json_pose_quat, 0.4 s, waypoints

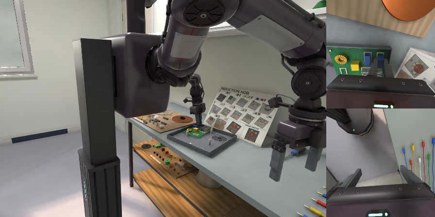R 201 -520 213, 0 0 -100, 97 -25 0, 110. L 583 155 49, 15 -8 -99, 97 19 13, 15. Base. Camera -280 -662 466, 55 79 -27, 82 -57 2
{"right": {"position": [0.201, -0.520, 0.213], "rotation": [0.002, 0.790, 0.613, -0.001], "gripper": 0.110}, "left": {"position": [0.583, 0.155, 0.049], "rotation": [0.083, 0.637, 0.766, 0.014], "gripper": 0.015}, "base": [0.000, 0.000, 0.000]}

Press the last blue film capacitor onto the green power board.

{"left": {"position": [0.581, 0.154, 0.040], "gripper": 0.000}}
